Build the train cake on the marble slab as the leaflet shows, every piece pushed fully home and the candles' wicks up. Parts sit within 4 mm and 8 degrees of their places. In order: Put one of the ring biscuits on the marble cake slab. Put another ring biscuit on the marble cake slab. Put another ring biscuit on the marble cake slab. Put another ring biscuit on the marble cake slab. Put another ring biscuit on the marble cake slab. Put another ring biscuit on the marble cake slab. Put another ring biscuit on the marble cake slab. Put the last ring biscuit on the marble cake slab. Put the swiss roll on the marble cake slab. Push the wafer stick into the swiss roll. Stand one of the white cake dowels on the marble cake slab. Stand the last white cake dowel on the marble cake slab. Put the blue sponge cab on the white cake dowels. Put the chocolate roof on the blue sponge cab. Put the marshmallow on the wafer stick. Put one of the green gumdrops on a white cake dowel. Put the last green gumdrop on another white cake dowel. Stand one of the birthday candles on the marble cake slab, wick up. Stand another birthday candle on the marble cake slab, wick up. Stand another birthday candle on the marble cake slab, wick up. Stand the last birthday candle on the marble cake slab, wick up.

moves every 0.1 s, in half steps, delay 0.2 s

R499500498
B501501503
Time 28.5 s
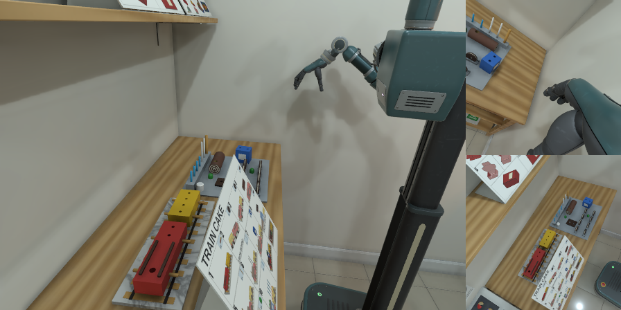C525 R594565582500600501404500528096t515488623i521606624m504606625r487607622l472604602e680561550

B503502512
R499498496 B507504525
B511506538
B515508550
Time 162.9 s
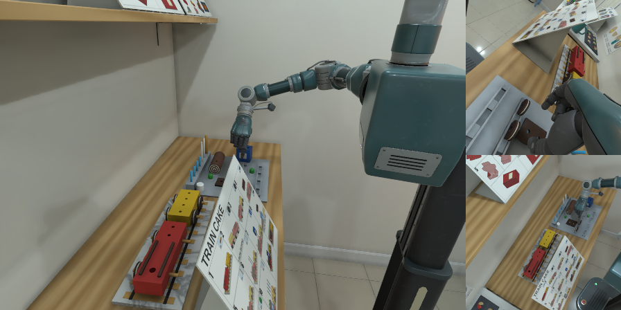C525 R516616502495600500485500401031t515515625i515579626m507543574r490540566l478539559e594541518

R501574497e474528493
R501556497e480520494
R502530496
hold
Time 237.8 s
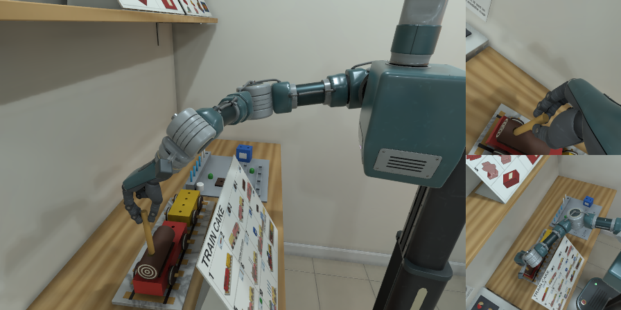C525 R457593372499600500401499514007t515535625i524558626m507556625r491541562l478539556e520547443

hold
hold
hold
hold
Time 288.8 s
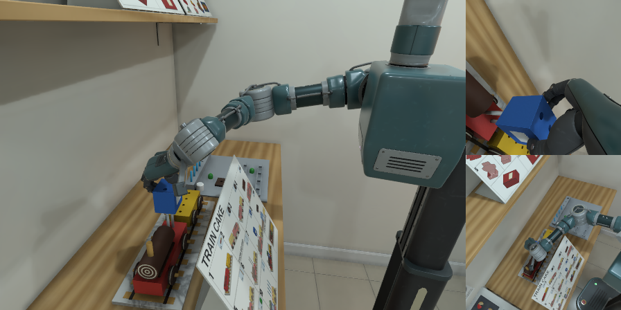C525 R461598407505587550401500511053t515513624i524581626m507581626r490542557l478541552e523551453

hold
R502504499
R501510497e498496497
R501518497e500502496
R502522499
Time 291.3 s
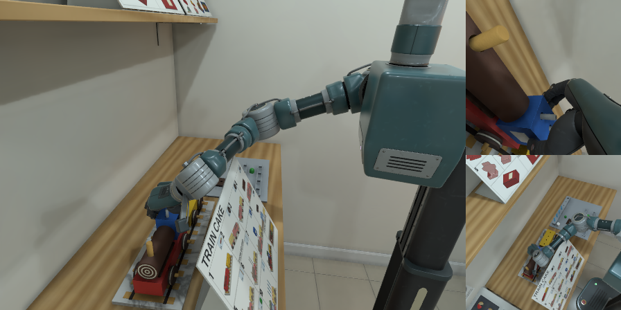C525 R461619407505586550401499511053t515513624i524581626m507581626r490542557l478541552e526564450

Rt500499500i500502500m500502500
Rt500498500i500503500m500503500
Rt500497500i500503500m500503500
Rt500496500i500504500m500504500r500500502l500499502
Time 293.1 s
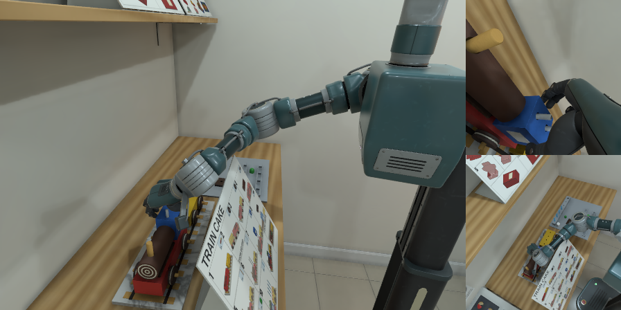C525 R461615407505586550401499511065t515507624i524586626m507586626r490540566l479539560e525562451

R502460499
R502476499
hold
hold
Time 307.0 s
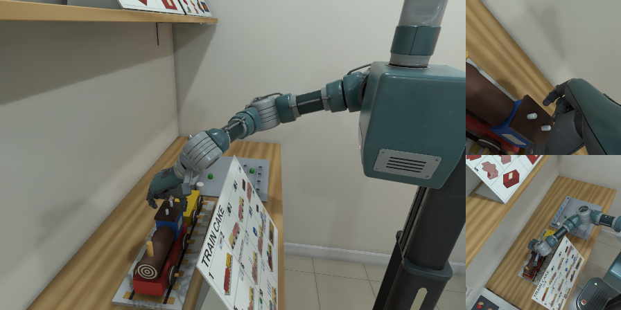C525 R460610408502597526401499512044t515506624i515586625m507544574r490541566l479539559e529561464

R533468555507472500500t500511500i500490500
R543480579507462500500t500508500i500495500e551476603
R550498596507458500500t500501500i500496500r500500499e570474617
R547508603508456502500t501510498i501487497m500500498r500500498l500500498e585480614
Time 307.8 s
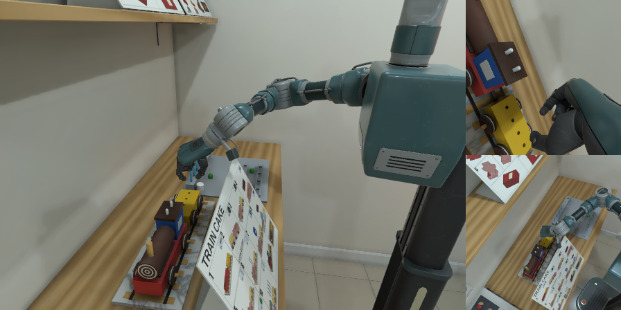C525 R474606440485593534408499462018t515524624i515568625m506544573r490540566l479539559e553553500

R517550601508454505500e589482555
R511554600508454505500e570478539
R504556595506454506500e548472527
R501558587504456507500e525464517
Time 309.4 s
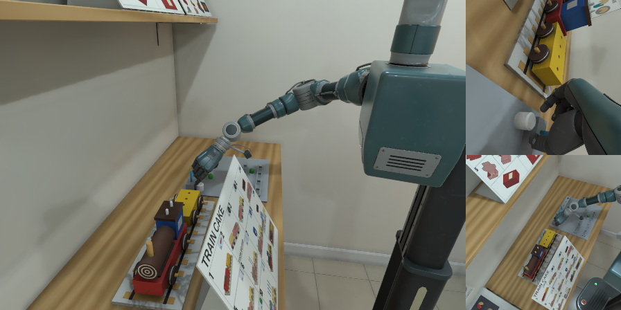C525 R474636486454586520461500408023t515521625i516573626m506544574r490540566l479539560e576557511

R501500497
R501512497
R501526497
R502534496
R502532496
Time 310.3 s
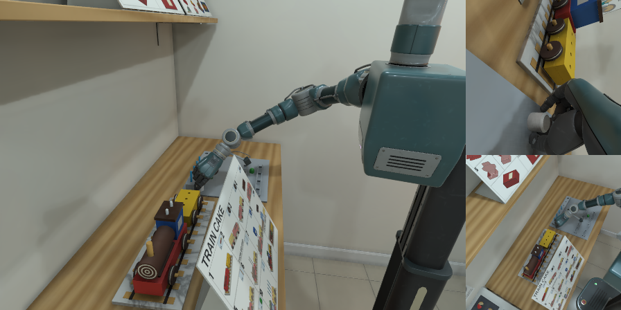C525 R474643486454586520461500408023t515521625i516573626m506544574r490540566l479539560e575562509

Rt500507500i500494500
hold
Rt500505500i500494500
Rt500502499i500497499
Rt500503499i500496499m500500498r500500498l500500499
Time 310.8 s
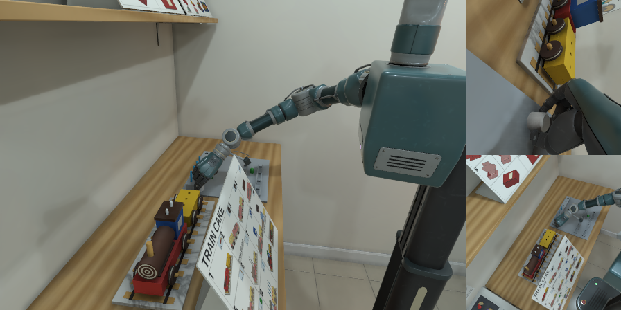C525 R474643486454586520461500408015t515526625i516569626m506544574r490540566l479539560e575562509

Rm500500497l500500498
Rr500500497l500500497
Rm500500498r500501498
hold
hold
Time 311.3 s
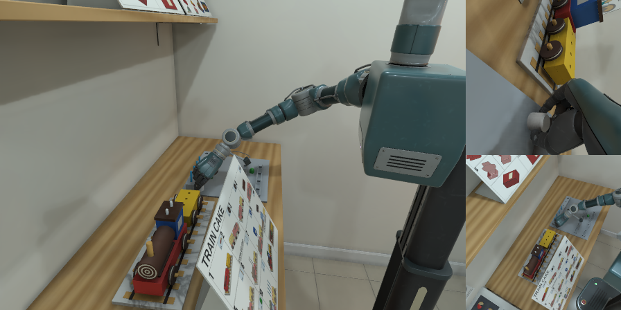C525 R474643486454586520461500408014t515527624i515567626m506544571r490541563l478539557e575562509

hold
hold
R501498494
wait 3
R501476494
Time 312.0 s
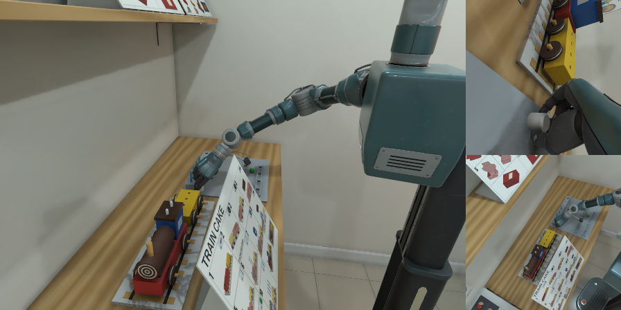C525 R474643486454586520461500408014t515527624i515567625m506544571r490541563l478539557e575562509

R500452488500496500500
R497434473502492499500e496462512
R495430456502486499500e489460509
R492426436500482500500e482464505
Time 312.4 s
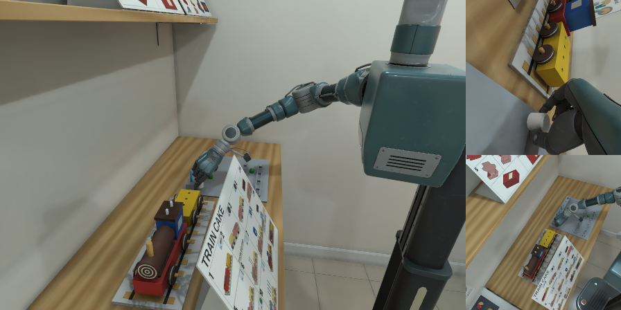C525 R474636484453586519463500407014t515527624i515567625m506544571r490541563l478539557e575557511

R491428423500482500500e479466501
R489432412500482500500e471470495
R489436408500480500500e466474491
R488440406500480500500e464478488
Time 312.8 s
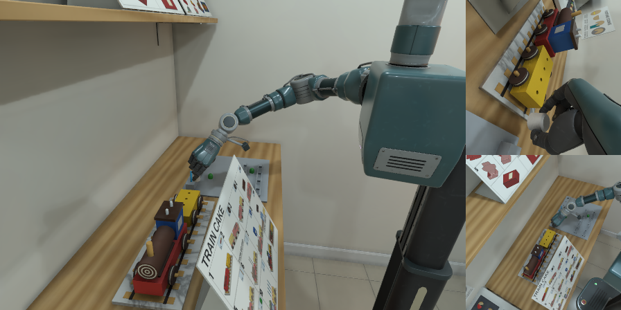C525 R472622469451586513475501403014t515527624i515567625m506544571r490541563l478539557e571549511

R488446403499480498500e455482481
R487450402499480498500e453482478
R488456399500480500500e450488473
R488460399500480500500e446490468
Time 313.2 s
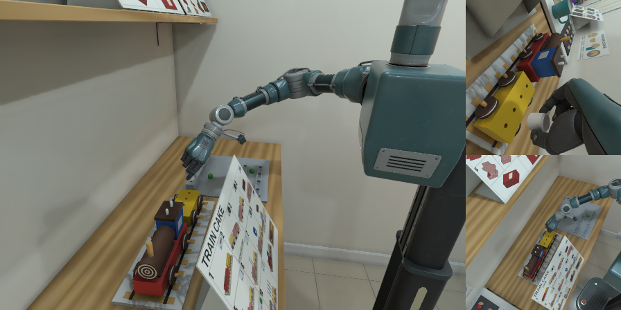C525 R469610450450587506489500401014t515527624i515567625m506544571r490541563l478539557e562545508

R487462397500482500500e443488463
R486466395500482500500e443490458
R486472393500480500500e441494452
R486476393498480501500e440498446
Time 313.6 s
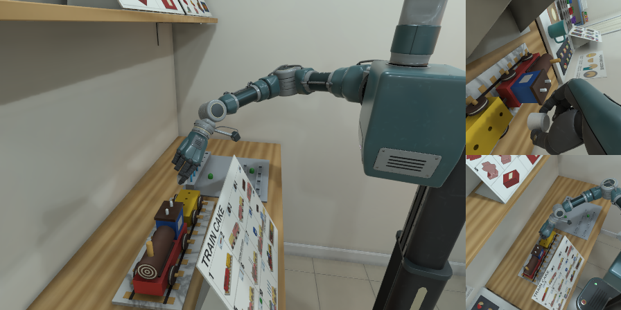C525 R466603429450587500502501400014t515527624i515567625m506544571r490541563l478539557e550542500

R488480392498480501500
R486486393500482500500
R485490391500482500500
R485498391500480500500e446512423
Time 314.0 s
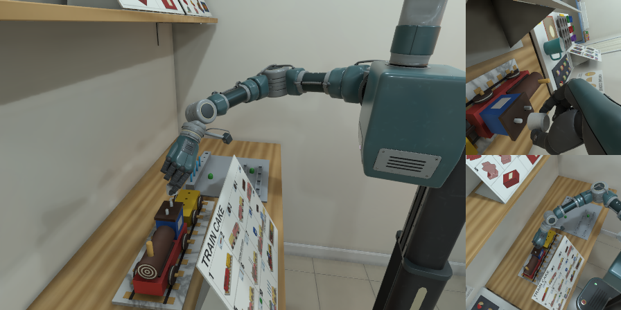C525 R462599407451587492516500401014t515527624i515567625m506544571r490541563l478539557e538542489

R487506390498480501500e451514420
R487516394499480503500
R489524400501482502500
R491524418500486500500
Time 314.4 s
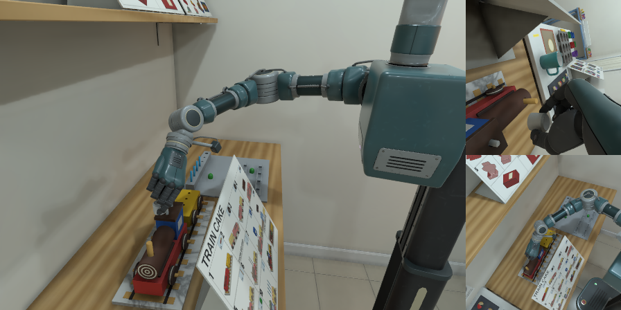C525 R459600385452587485529500404014t515527624i515567625m506544571r490541563l478539557e528544472

R494522438500490500500
R496518467
R500514488
hold
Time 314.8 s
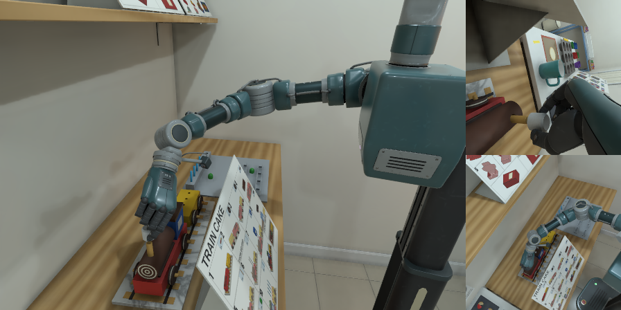C525 R457605372454587482537500407014t515527624i515567625m506544571r490541563l478539557e524550460

hold
R503500498500498500500
R503500498
hold
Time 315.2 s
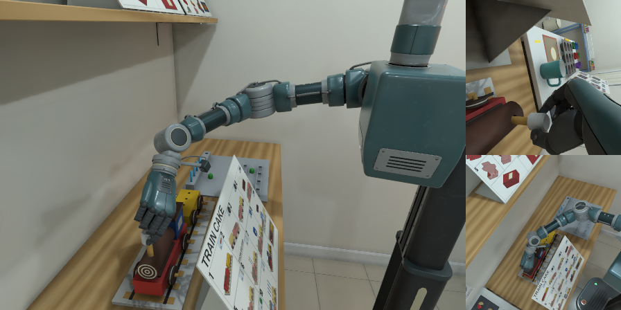C525 R457606372453587482537500407014t515527624i515567625m506544571r490541563l478539557e524550460

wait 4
R503500501
hold
hold
hold
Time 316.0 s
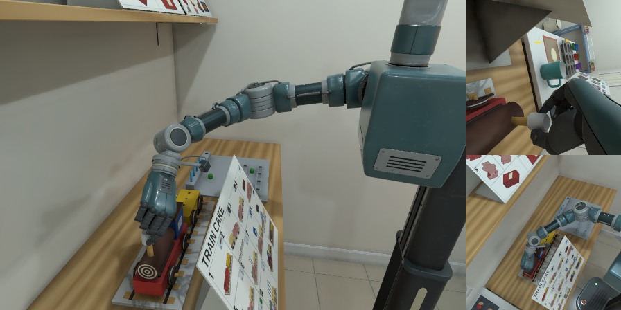C525 R457606372454587481537500407014t515527624i515567625m506544571r490541563l478539557e524551460

R501502497
R501504497
R502506499
R502506499
R502508499
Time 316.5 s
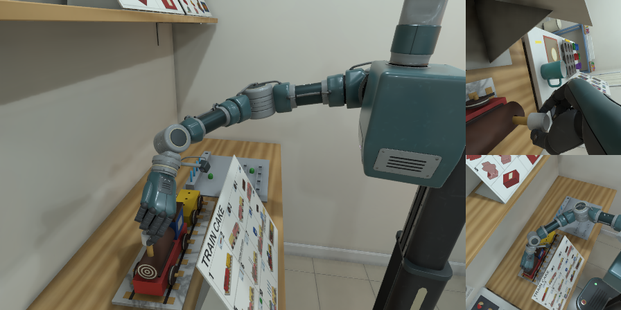C525 R457607372454587481537500407014t515527624i515567625m506544571r490541563l478539557e524551460

R502508499e497498495
R502506499e499498498
hold
hold
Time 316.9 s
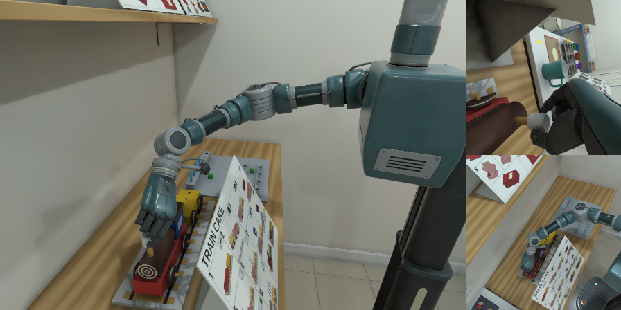C525 R457608373454587481537500407014t515527624i515567625m506544571r490541563l478539557e524551459

hold
R503504498
R503508498
R503512498
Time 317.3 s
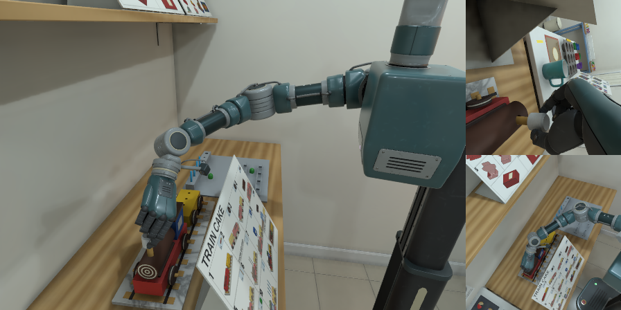C525 R457609372454587481537500407014t515527624i515567625m506544571r490541563l478539557e524551459

R501510497
R501506497
hold
hold
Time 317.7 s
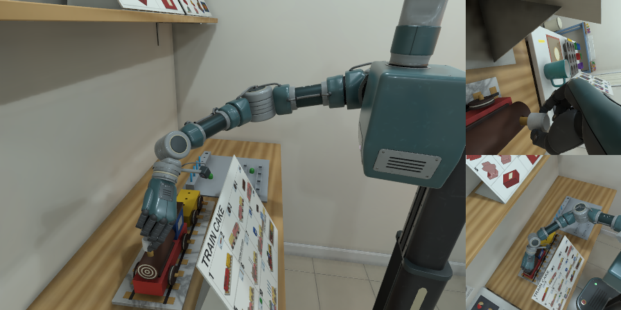C525 R457611372454587481537500407014t515527624i515567625m506544571r490541563l478539557e524553459

Ri500498499
Rt500501500i500499500
Rt500499500i500501500
hold
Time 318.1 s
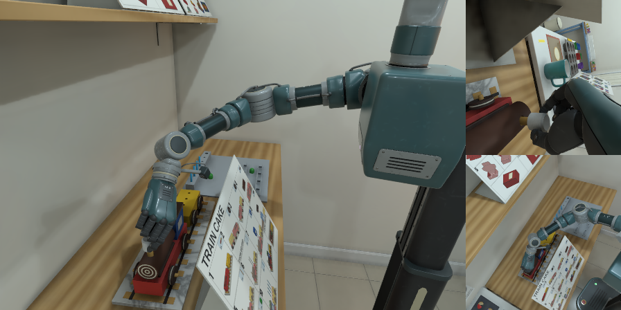C525 R457611372454587481537500407014t515527624i515567625m506544571r490541563l478539557e524553459

Rt500498500i500502500
Rt500498500i500503500
Rt500496500i500504500
Rt500496500i500504500m500500502r500500501l500500501
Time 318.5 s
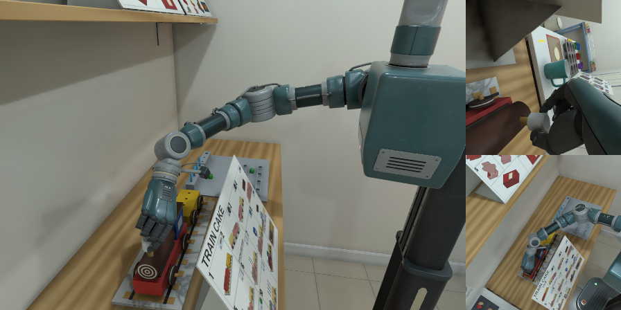C525 R457611372454587481537500407017t515525624i515569625m506544571r490541563l478539557e524553459

Rr500500502l500500502
Rm500500502
Rm500500502r500500502l501500502
hold
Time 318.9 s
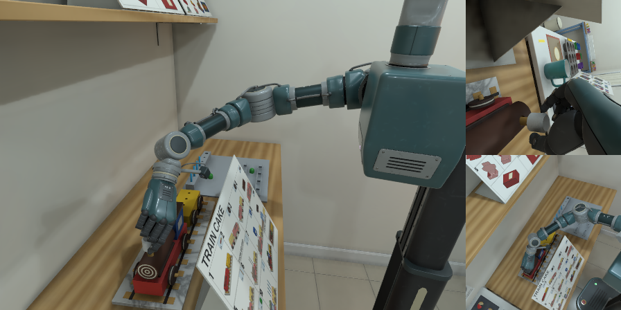C525 R457611372454587481537500407023t515521624i515573626m506544573r490541564l478539558e524553459

hold
hold
R503476501
R504456502t500503500i499497500r500499500
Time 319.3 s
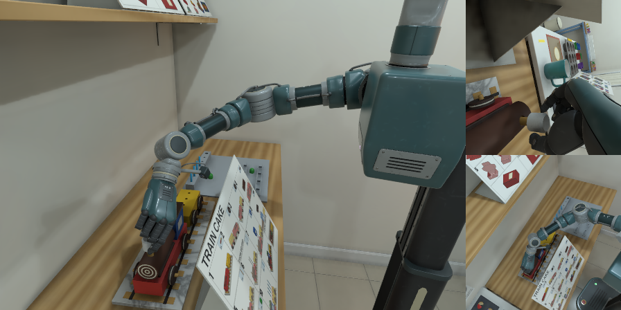C525 R457611372454587481537500407023t515521624i515573626m506544574r490541566l479539560e524553459

R504446514500504500500t501504499i500496499
R509454530502506499500t501513498i501488498m500500498r500500498l500500498
R511462555501510497500t500501500i500498500m500500501r499500500l500499500e514468552
R516474577501514497500t501509498i501491498m500500499r500500499l500500499e524472568
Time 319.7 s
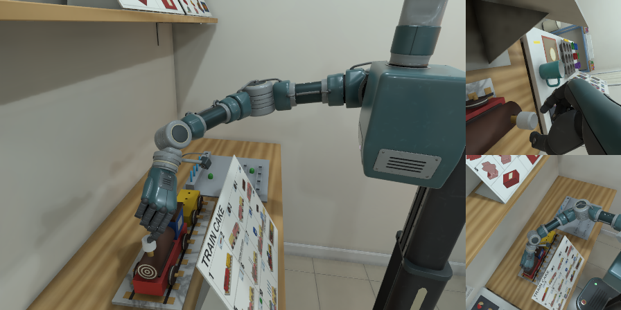C525 R458602375453587483535500406015t515526624i516568625m506544573r490540565l479539559e525547463

R519488597501516494500t499496501i499504501m500500501r500500501l500500501e535482577
R522498605501516494500r500500501e543492579
R523508606503516493500e548496576
R522514605503518493500e550496570
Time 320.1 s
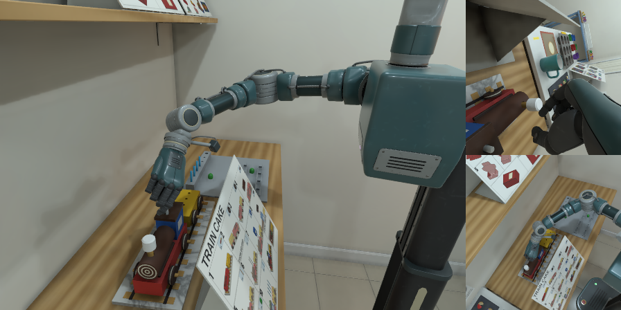C525 R461599394454588488525500403013t515527624i515567625m507544574r490540565l479539559e532543479

R521522603503518493500t500499500e550502563
R521526603500518493500e551508558
R521530603500516493500e552512552
R519532604501516494500e556510550
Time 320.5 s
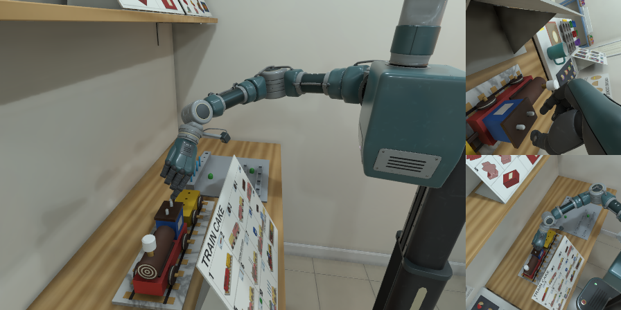C525 R465603416457590494513500401016t515525624i515569625m507544574r490540566l479539560e542543493

R520534601501518494500
R520536601501518494500
R521536600501518494500
R520538601501516494500e547514529
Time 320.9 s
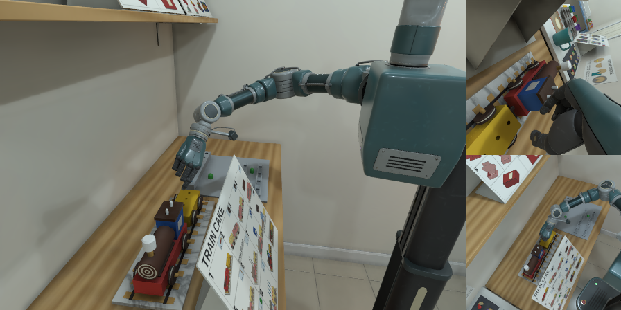C525 R469610438460592499501500400016t515525624i515569625m507544574r490540566l479539560e553545502

R518540600500516493500e544512524
R518540600500518493500e542514521
R518540600500518493500e542518518
R520540601501518494500e536516515
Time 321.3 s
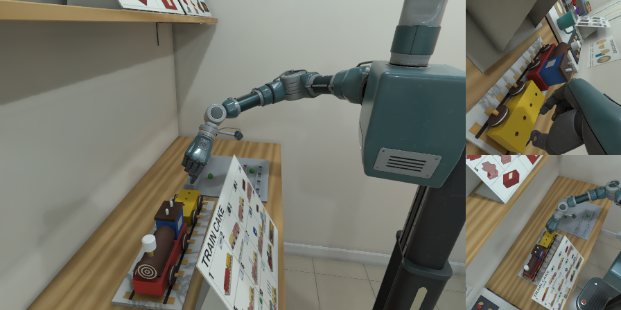C525 R473618459465593504489500401016t515525624i515569625m507544574r490540566l479539560e563548508

R518540600500518496500e531518511
R518540600500518496500e529520508
R518540600500516496500e519520504
R520540599498516494500
